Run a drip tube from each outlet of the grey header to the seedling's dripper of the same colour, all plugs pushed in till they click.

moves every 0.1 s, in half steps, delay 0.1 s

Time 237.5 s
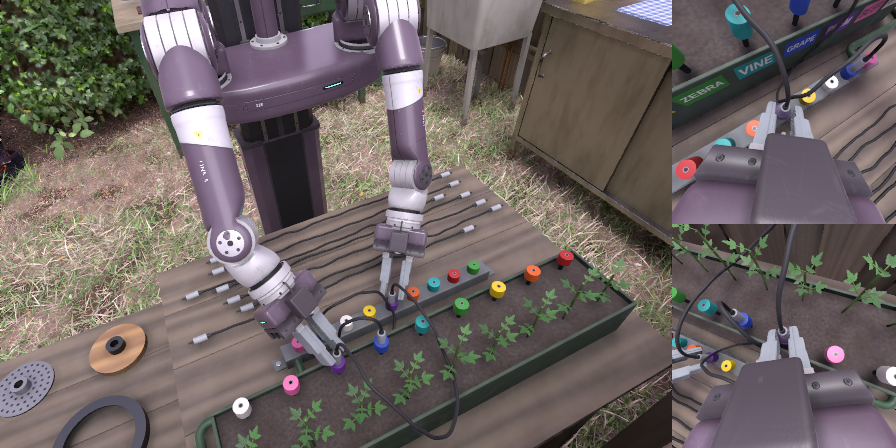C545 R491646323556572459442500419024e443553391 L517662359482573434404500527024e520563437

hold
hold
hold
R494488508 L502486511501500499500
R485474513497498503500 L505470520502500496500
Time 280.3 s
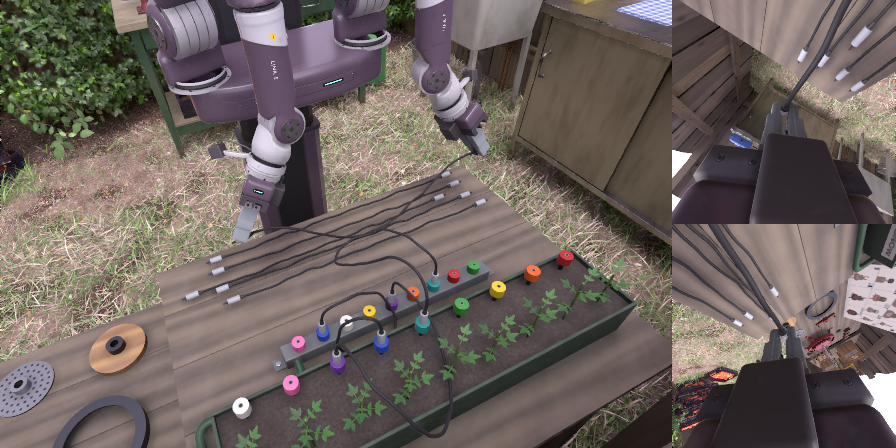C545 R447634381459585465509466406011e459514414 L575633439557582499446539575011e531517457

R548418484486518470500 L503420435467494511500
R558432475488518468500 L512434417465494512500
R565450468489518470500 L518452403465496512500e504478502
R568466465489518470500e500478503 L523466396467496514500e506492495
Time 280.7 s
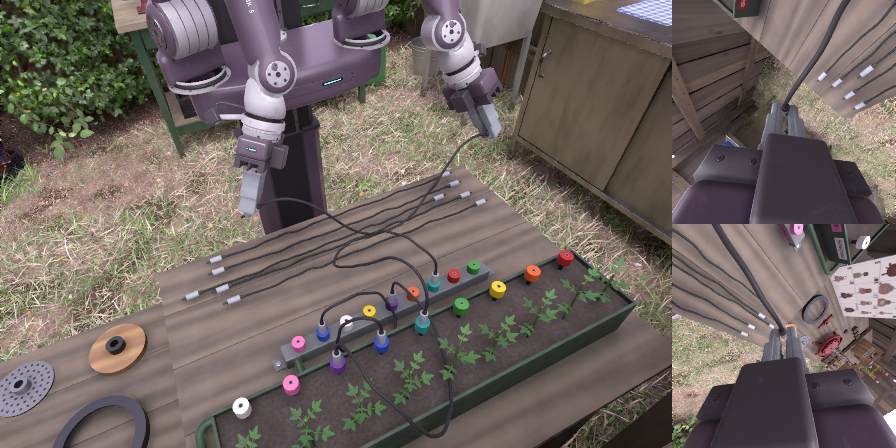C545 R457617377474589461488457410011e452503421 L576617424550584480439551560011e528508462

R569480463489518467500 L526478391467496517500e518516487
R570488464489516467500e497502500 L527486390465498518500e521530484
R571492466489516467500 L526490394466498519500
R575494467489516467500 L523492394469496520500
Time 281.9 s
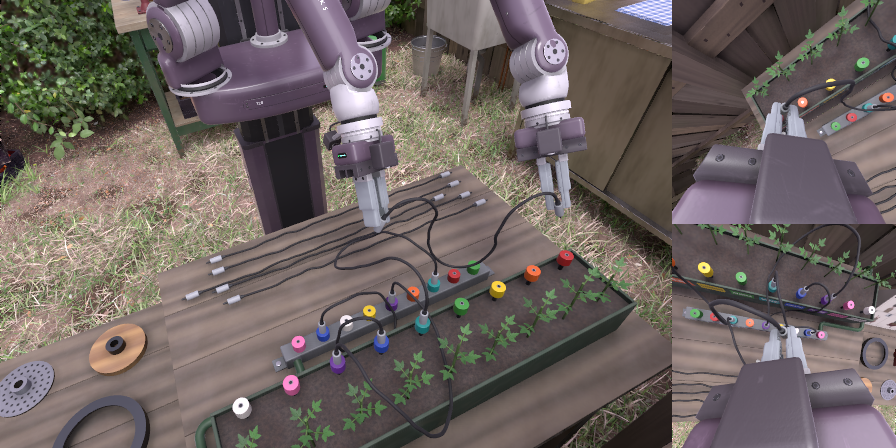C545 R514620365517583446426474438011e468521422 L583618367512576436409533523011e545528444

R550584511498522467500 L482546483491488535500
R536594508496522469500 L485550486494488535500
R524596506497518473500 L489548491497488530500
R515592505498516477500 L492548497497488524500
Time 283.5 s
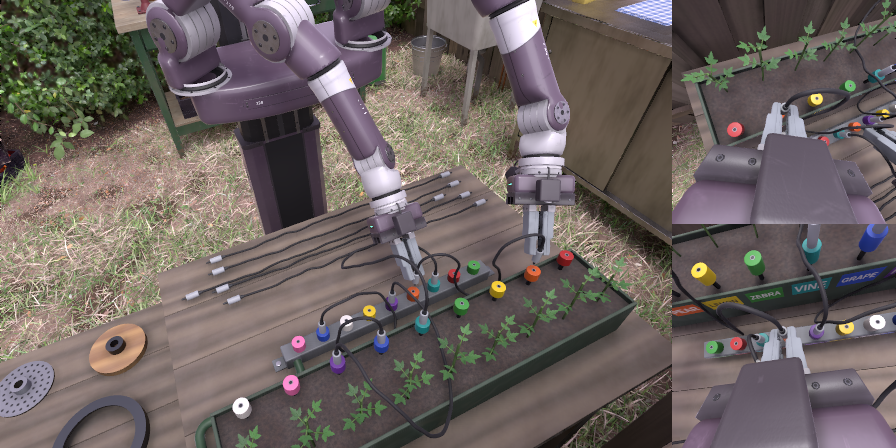C545 R527657367529573438409500458011e474560423 L579638362494573432400500509011e553545438

R496498498
hold
Le495516507
Le495516507
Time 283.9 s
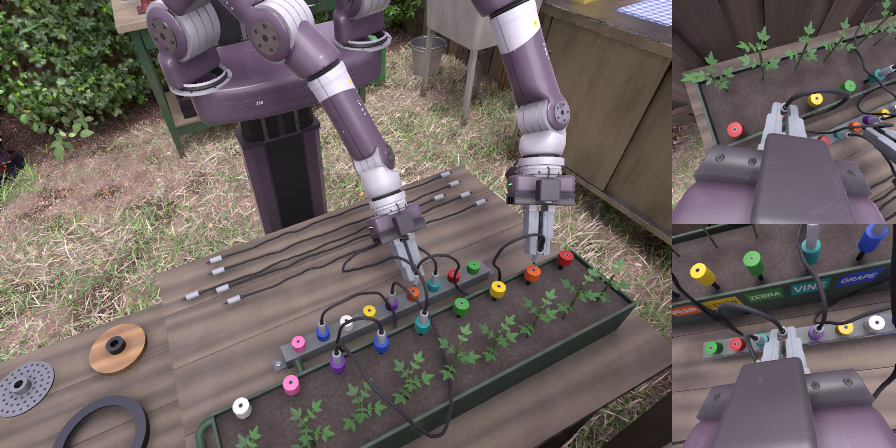C545 R527657367529573438409500458011e473560423 L579638362494573432400500509011e552545438

R497498503
hold
L499500501
R496504498 L500506500
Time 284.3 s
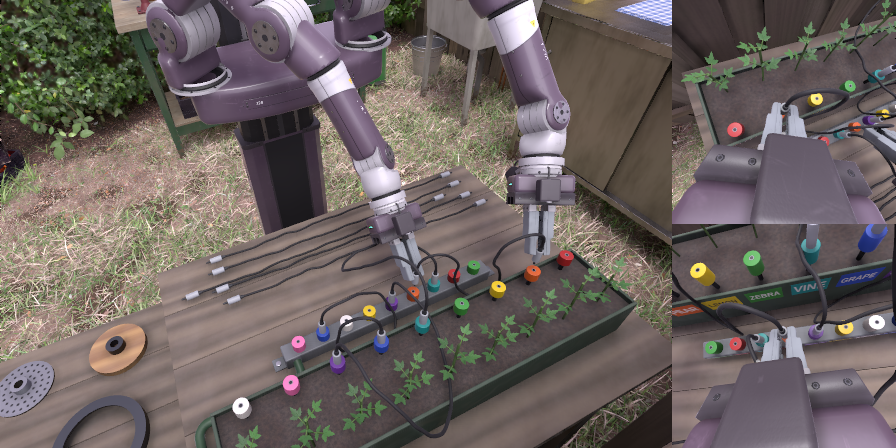C545 R527657367529573438409500458011e473560423 L579638362494573432400500509011e552546439

R495510497 L503512500
R495512497 L503512500
R496508498 L500510500
R496504501 L499504501
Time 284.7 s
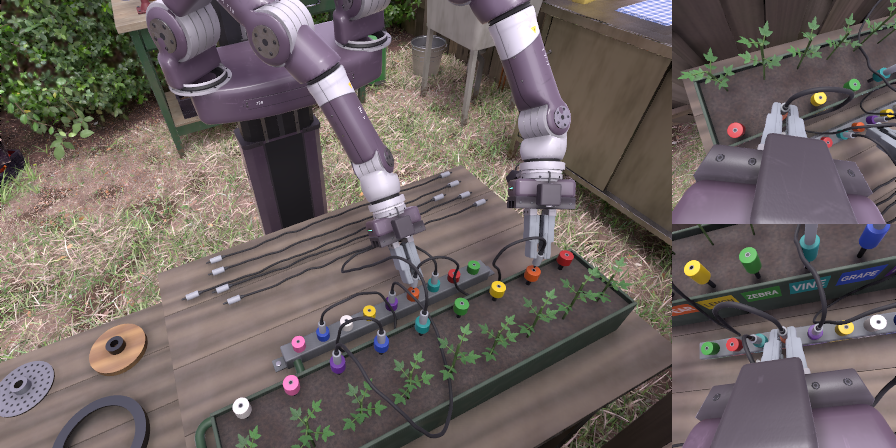C545 R527660366528573438409500458011e473562423 L580640362494573432400500509011e553548438

L499498501
hold
hold
hold
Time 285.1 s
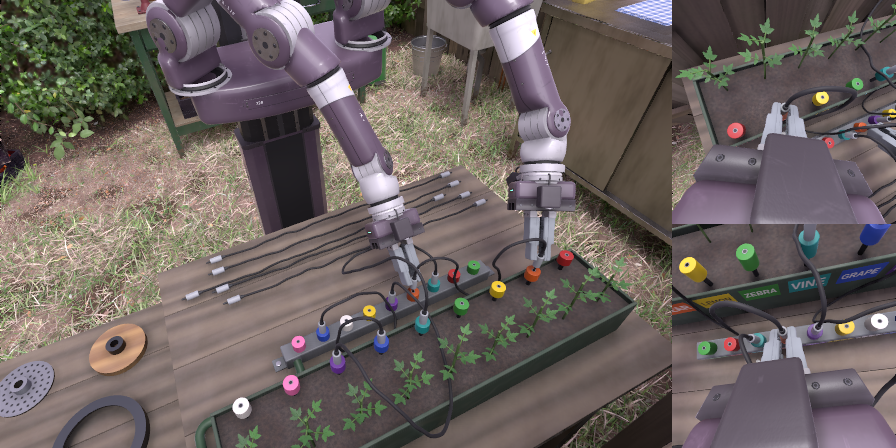C545 R526660366529573438409500458011e473562423 L580641362494573432400500509011e553549438

hold
hold
R499500501 L496500501
R500502500 L496502501
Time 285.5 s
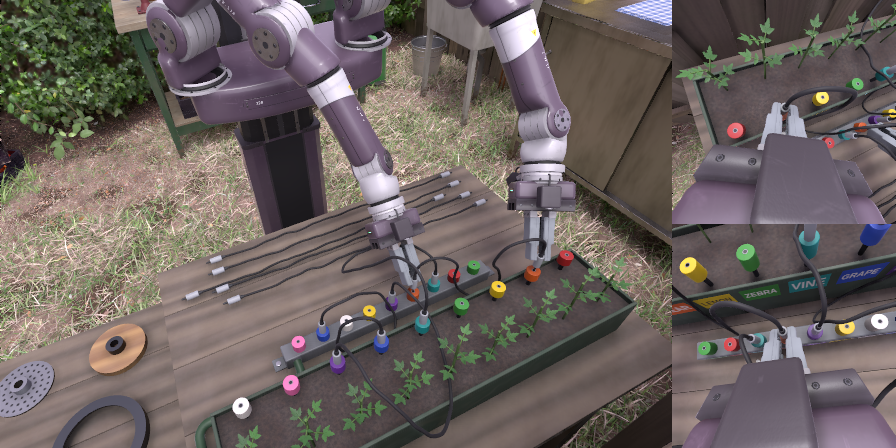C545 R527660366529573438409500458011e473562423 L580641362494573432400500509011e553549438

R499504499 L499506501
R497508500 L499508501
R497512500 L497510503
R499514501 L497514500
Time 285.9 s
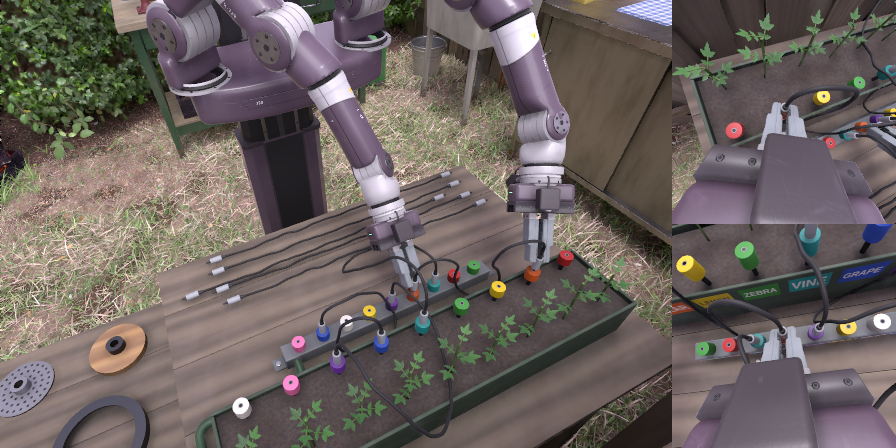C545 R527662366529573438409500458011e474564422 L580642362494573431400500509011e553550438

R499520501503500500500 L497522500
R499524501504500502500 L497530500
R499530501 L497534500506500500500
R497534500 L497540500
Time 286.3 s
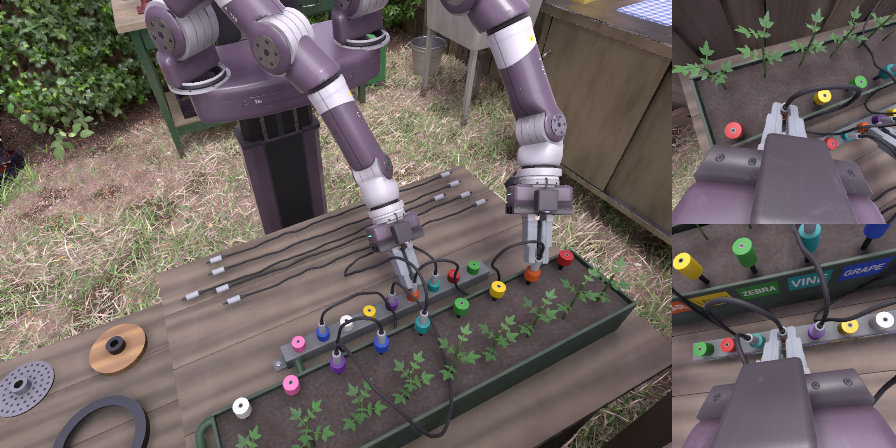C545 R527663366529572437409500458011e474567422 L580643362494571430400501509011e554553438

R497534500 L497544500
R497532500508500503500 L497544500
L497540500
hold
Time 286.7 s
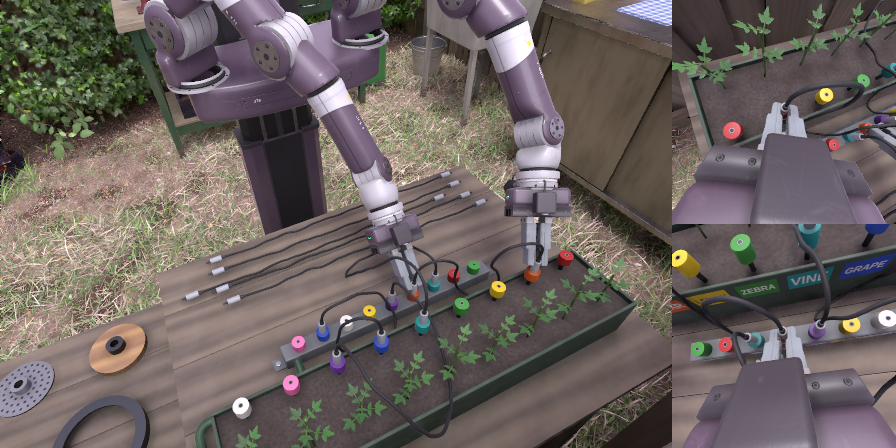C545 R527664366529571436409500458011e474568422 L580645362495571430400501509011e554554437

hold
R497530500 L497536500
R497524500 L496528501e496506498
R499514501 L496518501e493502501
R499506501505498503500 L496508501507500502500e494496500
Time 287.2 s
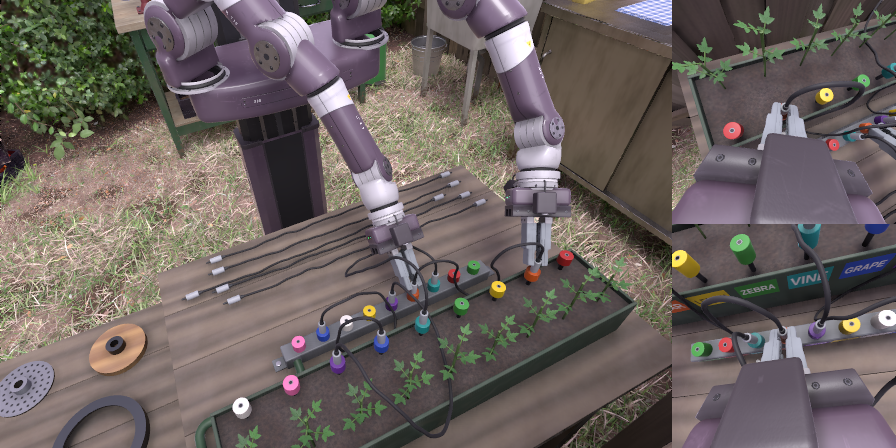C545 R527664366529572437409500458011e474567422 L580645362494571430400501509011e553554438

R499500501 L496500501
R499498501
L497498500
R499498501500500500500
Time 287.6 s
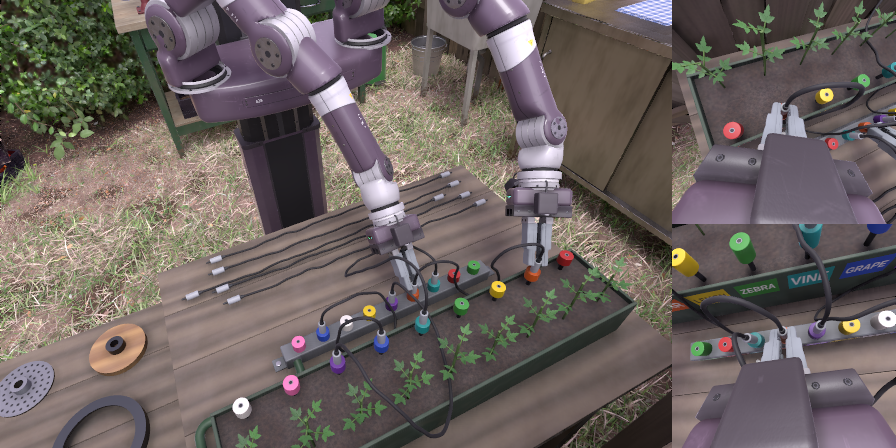C545 R527664366528574439409500458011e474566422 L580645362494573432400500509011e553553438

hold
hold
R499498501500500500511 L496500501500500500511
hold
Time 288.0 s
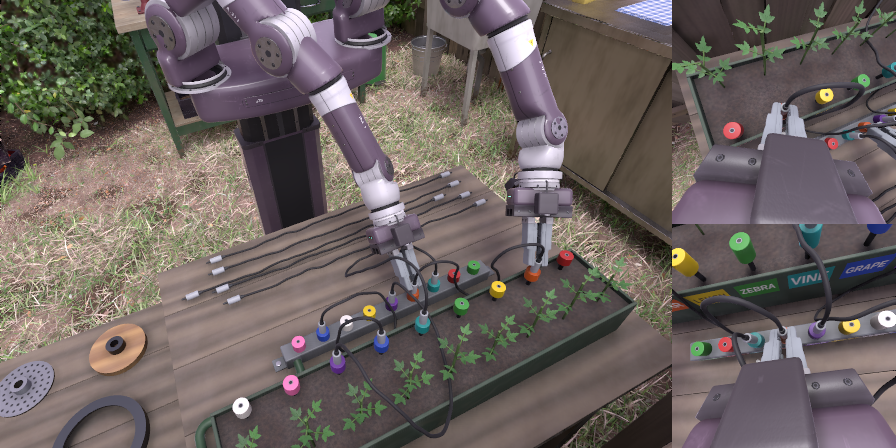C545 R527664366528574438409500458012e474565422 L580644362494573432400500509012e553552438

hold
R496500501
R496498501 L497496503
R494486508 L498486510
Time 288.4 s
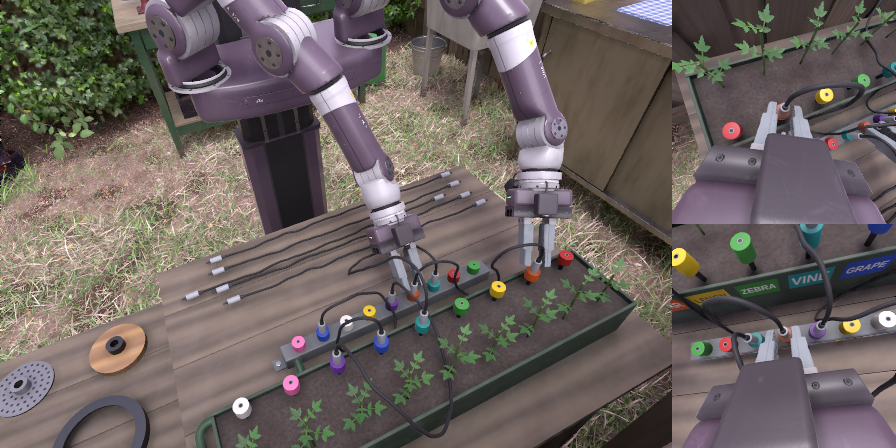C545 R527664366528574438409500458022e474565422 L580645362494573432400500509022e553552438

R489472518500498503500 L500476518500502497500
R484454527500492508500 L501462528499506490500
R483436532502488514500 L501452537501508483503
R484428530503482521500 L501450534504510475500
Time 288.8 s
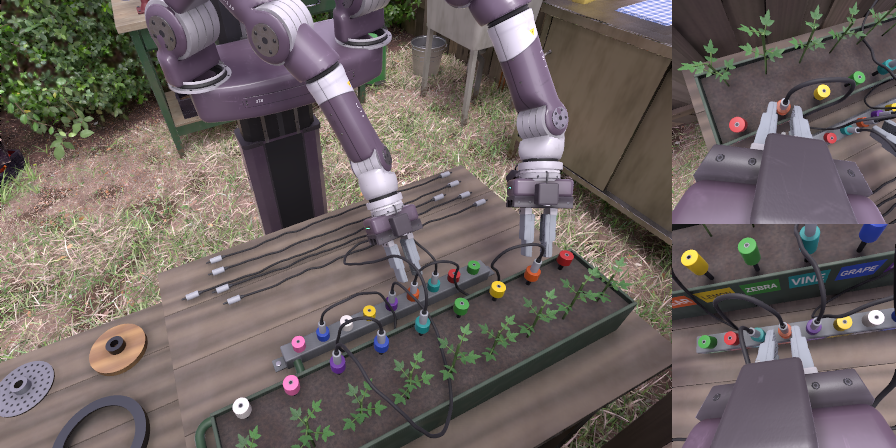C545 R525656370528575440411496454022e472554425 L581639366496573432401505512022e551544443

R486426523501478528503 L501456526504512469500
R486426518503478530500 L503460519506514468500
R484426515503480530500 L505462517507512466500
R474428510504480531500 L502464523510510467500
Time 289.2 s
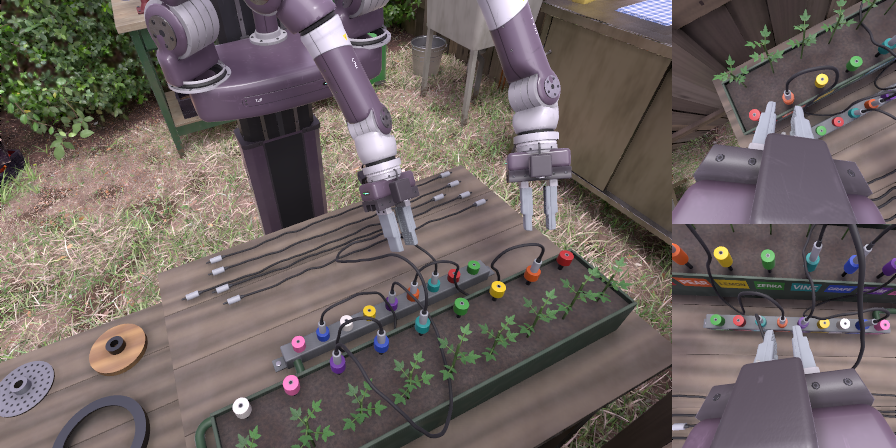C545 R522640375522580445422480441025e473535425 L582629372507575434406526521025e546536447

R461432508504480531500 L501468531512508468500
R446444506504480531500 L496474541514506468503
R433456503505480533503 L496480549517506468500
R422468500505480533500 L494488556520506471500
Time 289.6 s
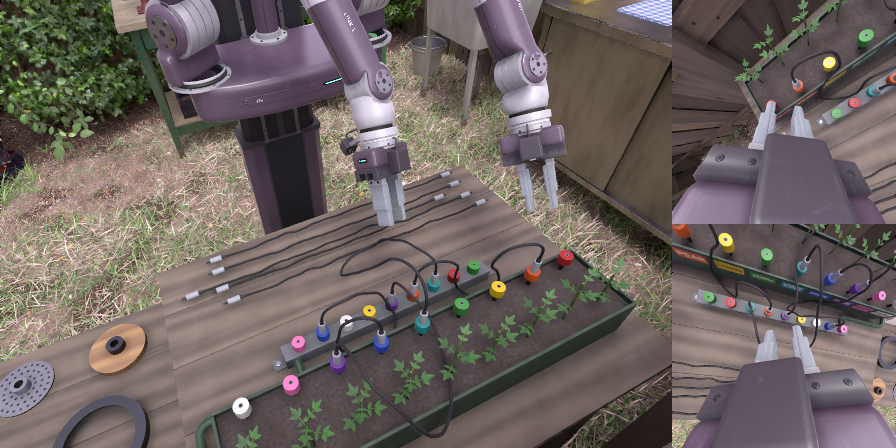C545 R513627376511586449438466429026e471519425 L583623379522578441416546529028e538529453

R417480497505482533500 L494494559523504474500
R414490497507482534500 L494498559525502474500
R412494495508482533500 L495502561527502476500
R412500495508484533500 L494504562529504479503
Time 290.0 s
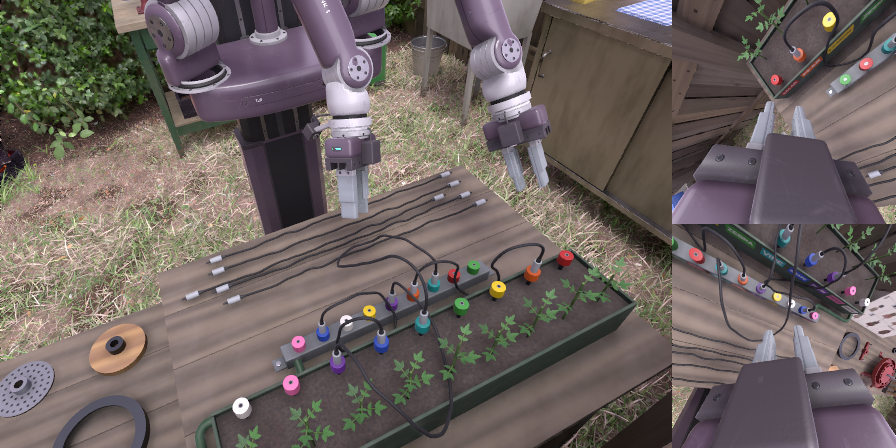C545 R496623376497589454459457420028e466512422 L582622392536581454427556540028e533524457

R412504495508484533503 L492506563531504480500
R412508495511484533500 L492510563532502482500
R414514494511484533500 L494514562533502483500
R417520494511484533500 L492522560533504486500
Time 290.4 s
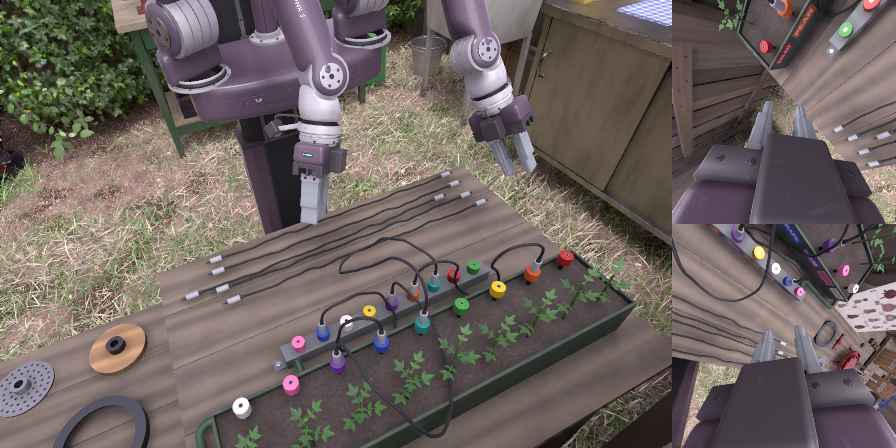C545 R478624375481589459480456412031e463511418 L581624405547583471436555554031e531519455

R419528497511484533500e499510484 L491528559535504488500e507500466
R422536497512484532500 L493536558535504488500
R428542498512484532500 L494542554533504489500
R432548499512484532500 L496548552534504491500
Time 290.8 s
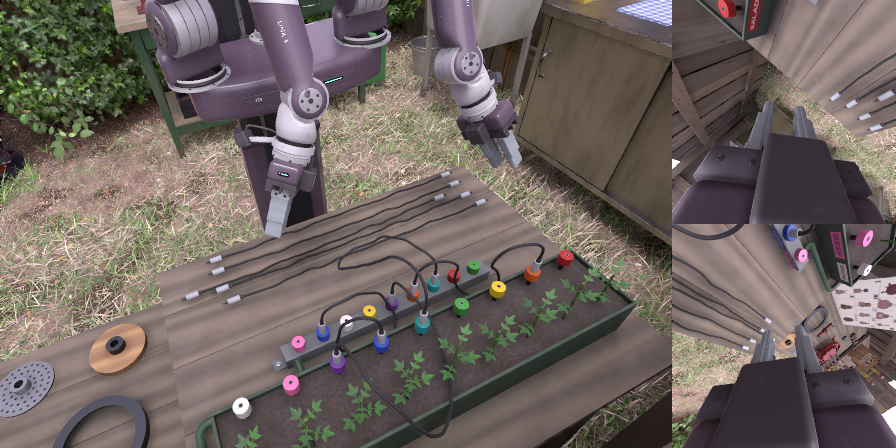C545 R461631373465587464501462407031e463517411 L579631417554584491443544569031e533522448

R438552499513482529500 L495550548534506491500
R443558500513482529500 L495554545534508491500
R448562501514484530500e525570456 L495560542533506492500e501534477
R453564502515484529500 L495562537533508492500e507570456
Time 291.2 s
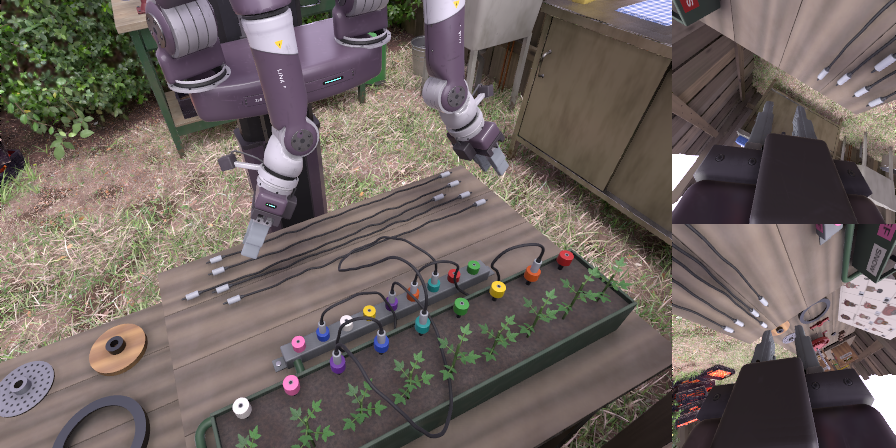C545 R448643373450581467521475406031e467531402 L579643427560580510449528581031e534533440

R460566501514482528500 L497564532534508493500e509576444
R466568501514482528500 L497566527533508495500
R470566503513484526500 L497562524530508495500
R476558503510486520500 L497556521523508496500
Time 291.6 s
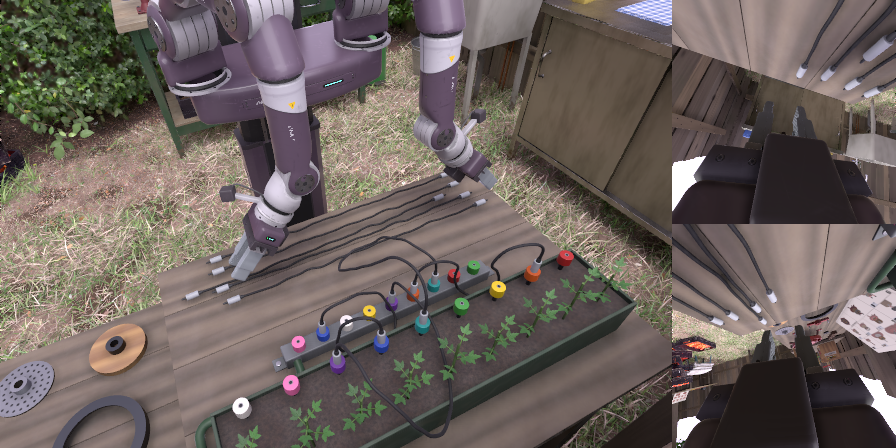C545 R440658373438572469536492407031e471549397 L578658433564573526455509589031e535550430

R481552503508490512500 L498550518516506497500
R489536502504496504500 L497534511
R493520501501498501500 L497518505
L498506504
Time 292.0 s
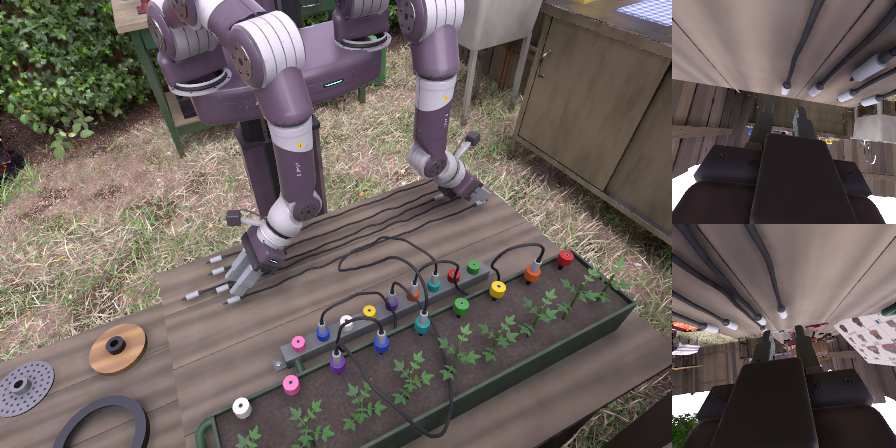C545 R436668373434568469542500409031e472559395 L578667436566568531458500591031e535560428

R499502501 L500502503500500500500
hold
hold
hold
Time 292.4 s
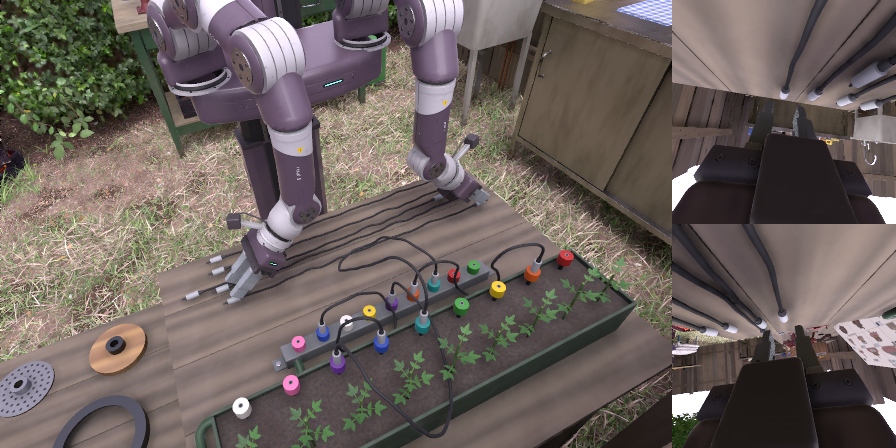C545 R436668373434568469542500409031e472560395 L578668436566568531458500591031e535560428

hold
hold
R500498503
hold
L499498501
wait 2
R492512497500502500491 L505510503500500500491
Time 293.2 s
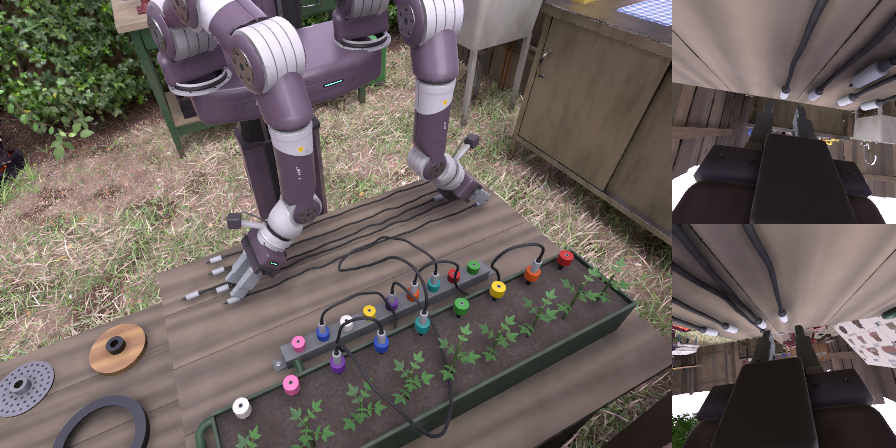C545 R436668373434568469542500409031e472560395 L578668436566568531458500591031e535560428

R485524492 L514520504
R488526492 L514524504
R492524497 L505524503
R496518501 L500518503
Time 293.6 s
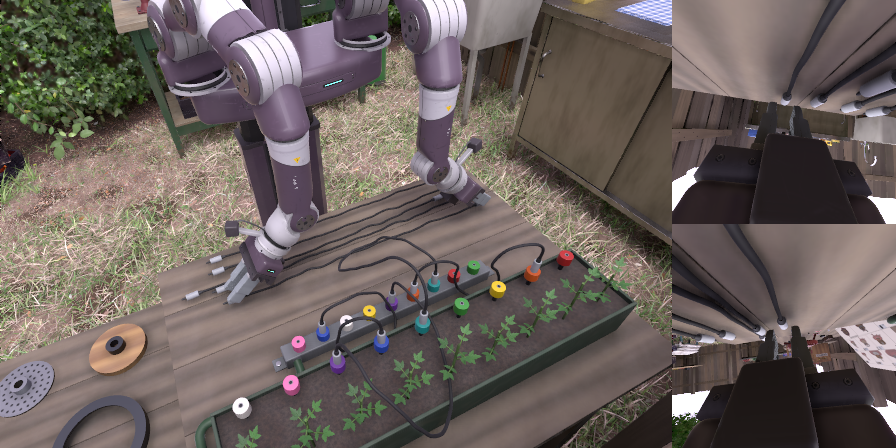C545 R434673371433568470542500409022e470565393 L581672437566568531458500591022e537566429

R499510501 L499510501
R500504503
L499500501
R499500501
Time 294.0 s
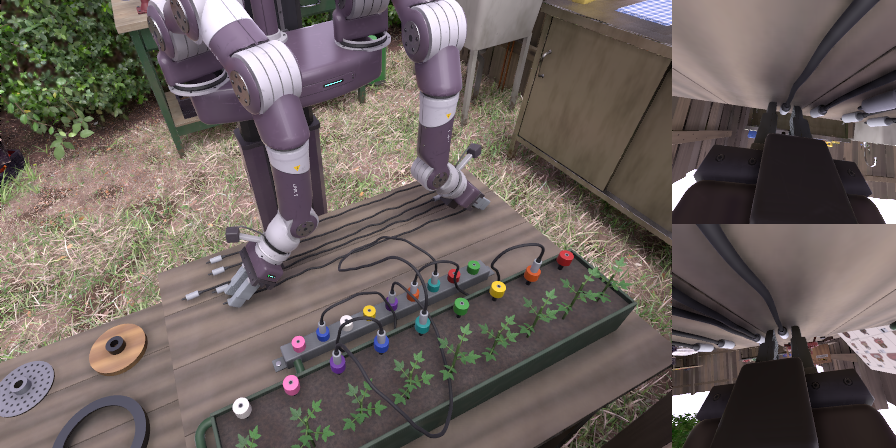C545 R434675372433568470542500409022e470567393 L581675437566568531458500591022e537567428

R499500501500500500478 L500500503500500500478
hold
hold
hold
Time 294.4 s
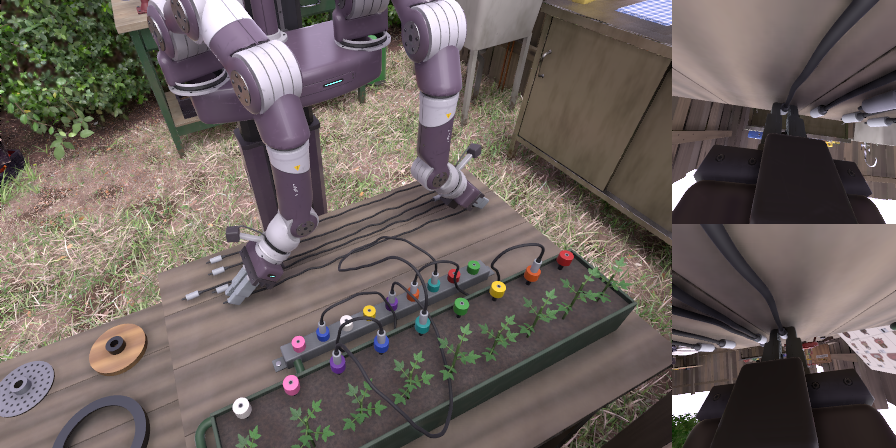C545 R434675372433568470542500409011e470567393 L581675437566568531458500591011e537567428

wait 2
R501484501497500497500 L496484501499500501500
R504464504496500496500 L491464502496498501500
R506440516492502488500 L482438510489494502500
R509422525488504481500 L471420518480492505500
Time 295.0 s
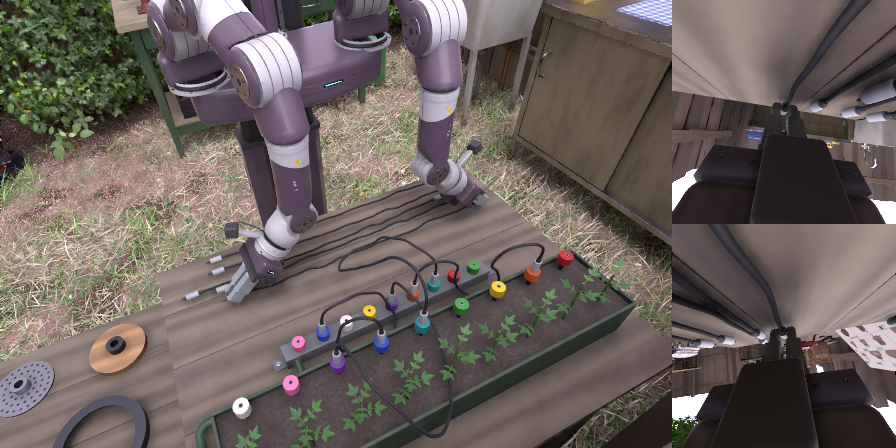C545 R435670372435569468542497409011e470558395 L580670437566569529457502590011e536559430

R511408528486506475500 L465410518474488507500
R514402525485506471500 L465406515471486507500
R516400518485506471500 L471402507470486508500
R519398510485506471500 L476400497468486510500
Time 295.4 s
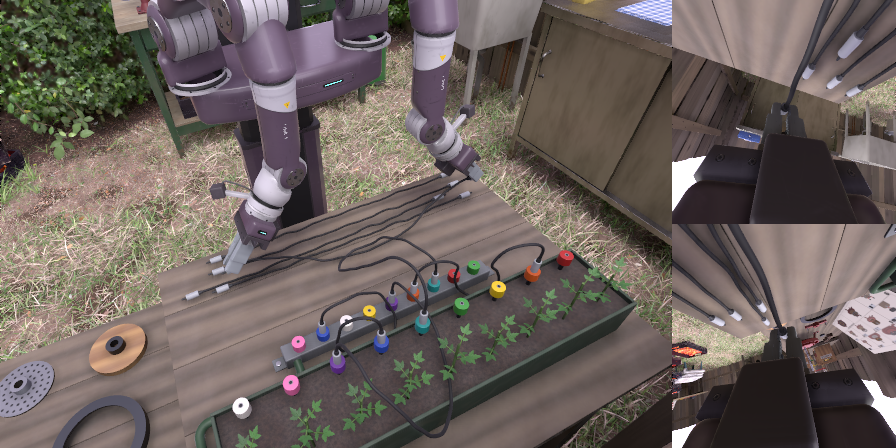C545 R438651377449577462536479409011e465534404 L573650440560578519450518584011e532534441

R524396503485504468500 L481400488470486511500
R532398493485502468500 L484402479470488511500
R542406481485502468500 L487410471470488511500
R557416468485502468500 L491420460470488511500
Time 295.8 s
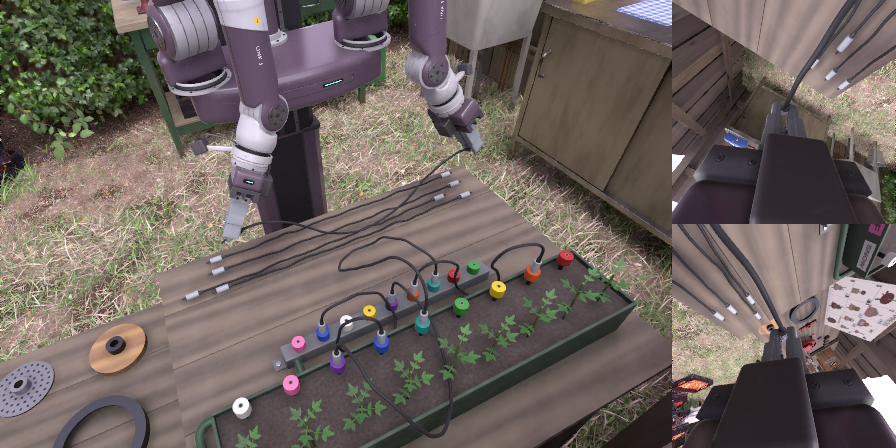C545 R445629377467582453527461412011e453512417 L569629436553585505441533573011e527513455

R571432453488500468500e476452524 L496436447470488511500
R580448442489498467500 L502450439468490512500
R584464432488498465500 L505466434468490512500
R587476430489496464500 L505478434470490514500
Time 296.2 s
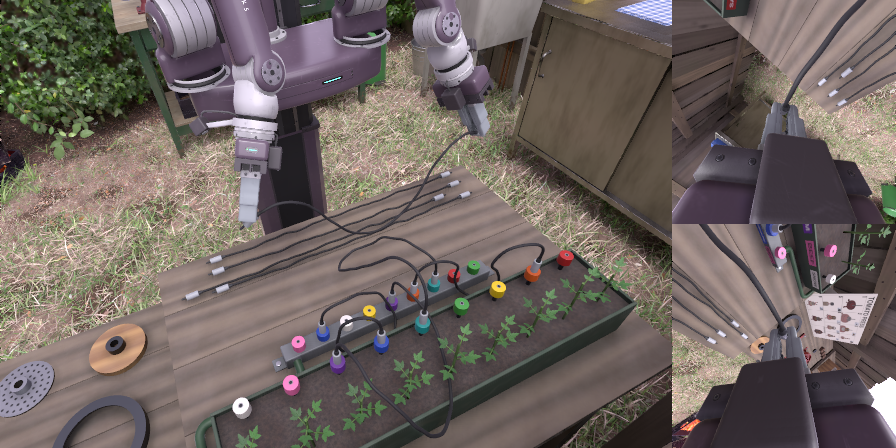C545 R460616366487583446516448416011e449505420 L568616425545588489432543559011e526505461

R589482431492494464500 L505486434469490517500
R590488433495494464500 L505492434469490517500
R593492436499494463500 L503494435469490517500
R595494439502494463500 L503496435471490518500
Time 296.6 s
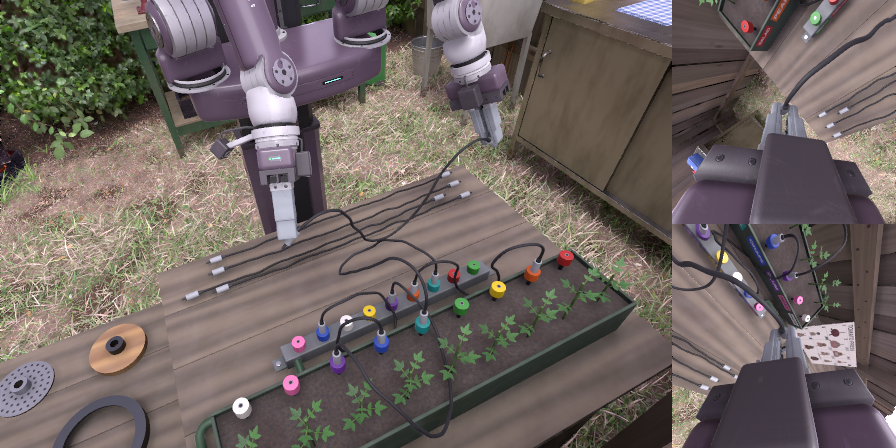C545 R480613351510581442504442419011e450510416 L570614410536589472422545544011e528506460

R599498449505494463500 L501498438472490520500
R604500457509494465500 L496500439473488521500
R608500470513494467500 L489502443473488521500
R609502483516496467500 L484504447475488523500
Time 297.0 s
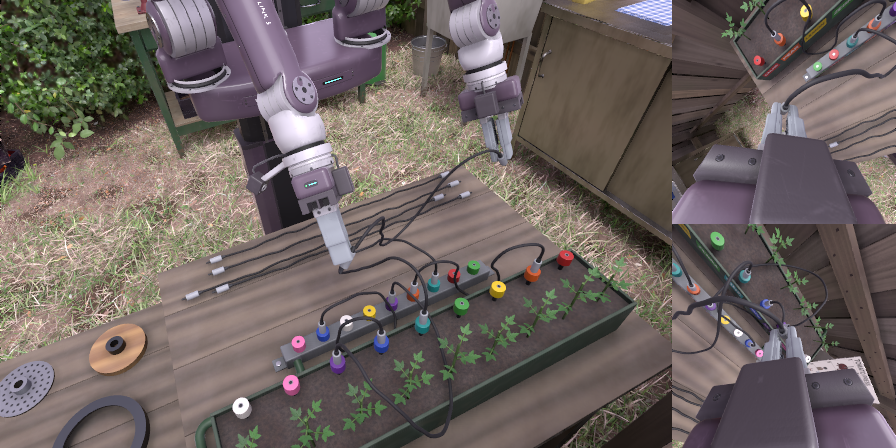C545 R502613340532579447492447416011e455519409 L570614396526586457413540528011e532510456

R609508502520496469500 L480510454476488524500
R608516516523498471500e543540473 L477520459478486523500
R601530522527500473500e541552477 L475542466479486524500e503526495
R588542526528500475500 L475564472480486526500
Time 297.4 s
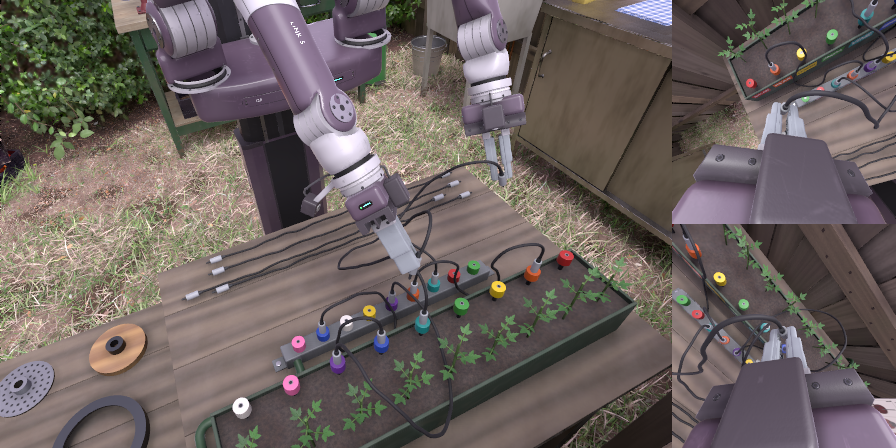C545 R526617341550577460483463408011e464527403 L566618386516582445405528513011e534517453

R572552524528502477500 L480582478482484527500
R556560520529504479500 L482596483483484526500
R537564515529506482500 L486600491485484522500
R523560511524506484500 L489596494488484519500
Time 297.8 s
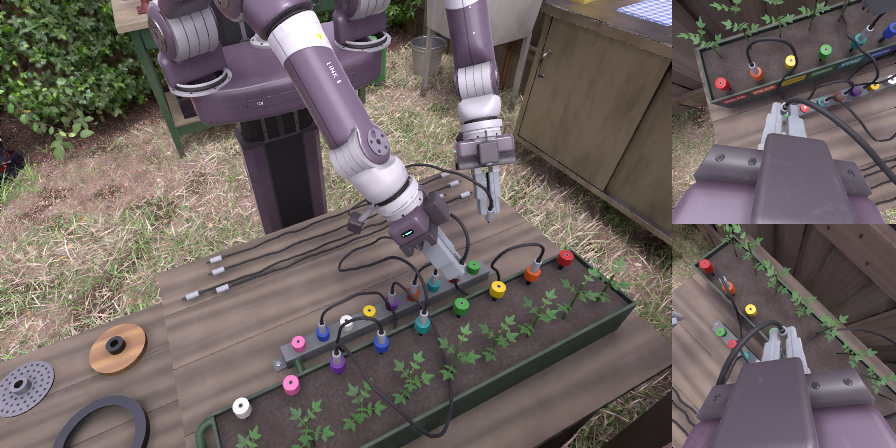C545 R540629346561576476477487403011e470541398 L562637381507576436400509499011e539535446

R512552508516504488500 L492582500491488514500
R505540506510502493500 L491566502495494507500
R501526504 L494544503498498504500
R500514503 L496524504
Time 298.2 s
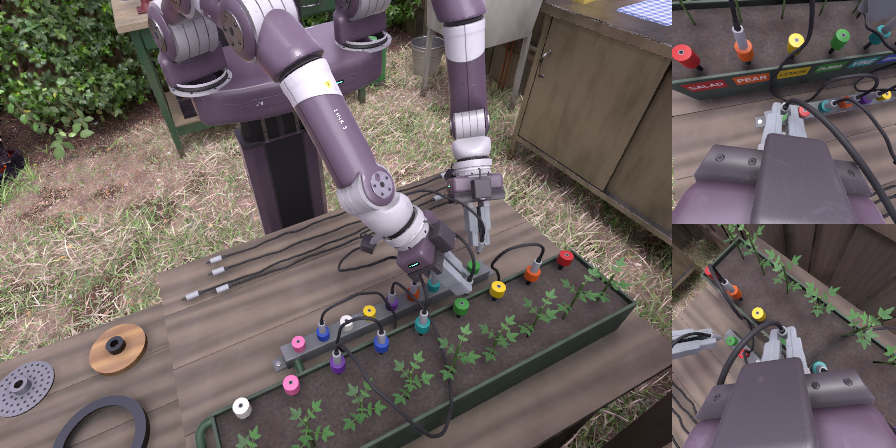C545 R544639347565574482474500403011e471550396 L561653380505573432400500492011e542549443

R499506501 L497510505
hold
hold
hold
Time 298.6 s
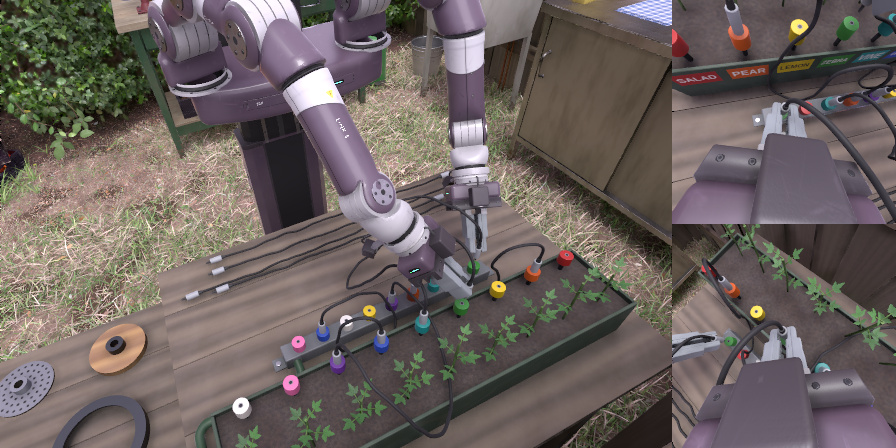C545 R544640347565574482474500403011e471551396 L561656380505573432400500492011e542550443

L497498500
hold
R497498503
hold
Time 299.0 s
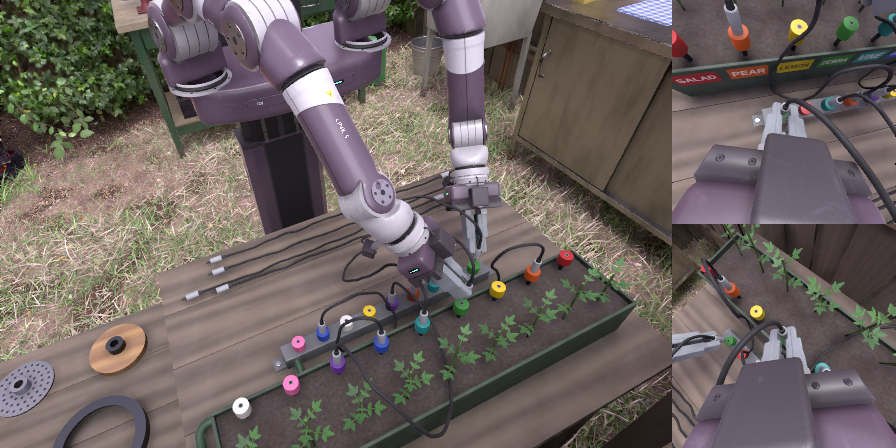C545 R544640347565574482474500403011e471551396 L561656380505573432400500492011e542550442

hold
hold
hold
hold
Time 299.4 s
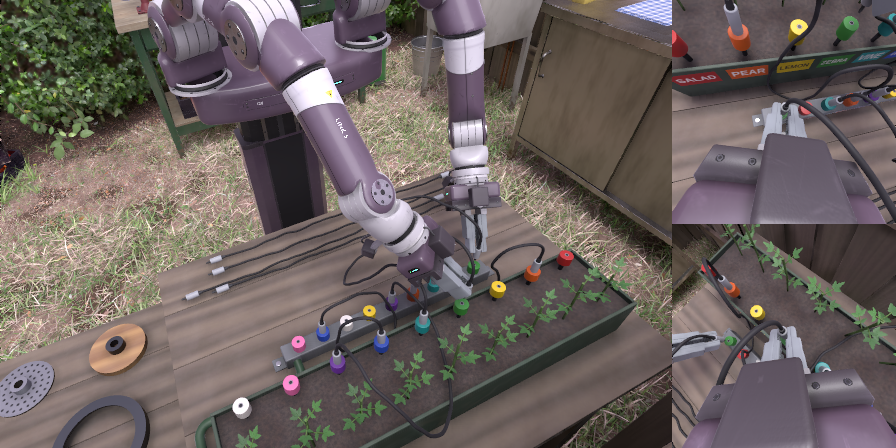C545 R544640347565574482474500403011e471551396 L561656380505573432400500492011e542550442

hold
R497506503500500494500 L499504501
R496512501499500490500 L499510501
R494512500498500491500 L500510500
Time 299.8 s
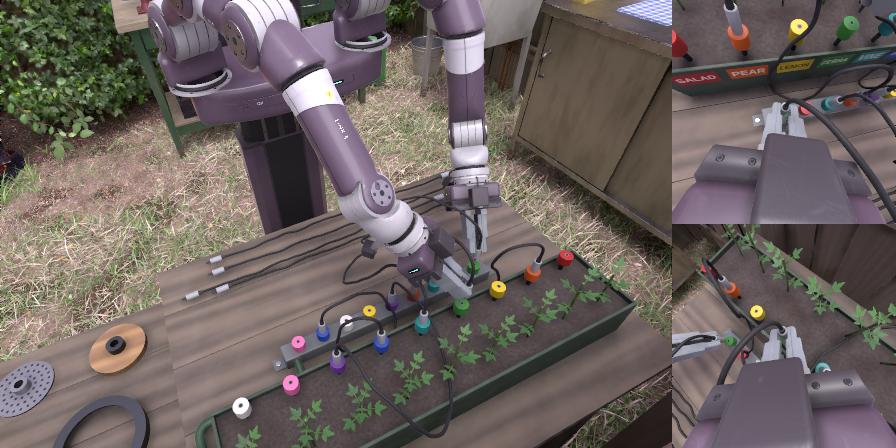C545 R544642347567572482474500403011e470553396 L561657380505573432400499492011e542551442

R496508501497502494500 L499508501
hold
hold
hold
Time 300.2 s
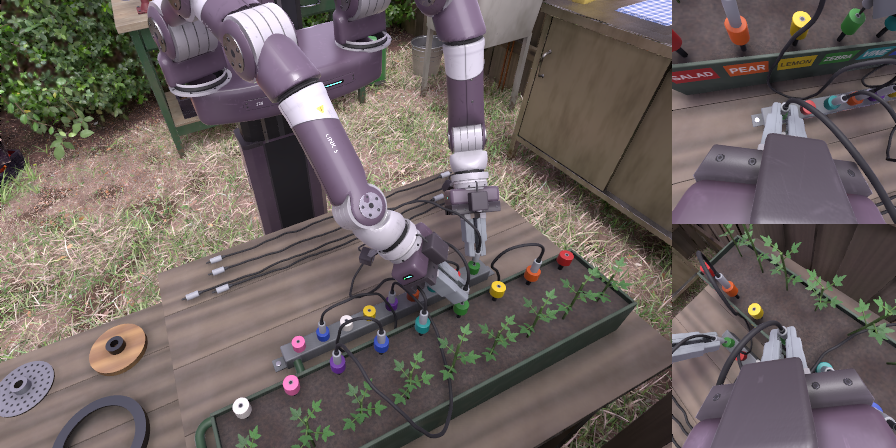C545 R543643347569570481474500404011e470555396 L561658380505573432400500492011e543552442

L499498501
hold
hold
hold
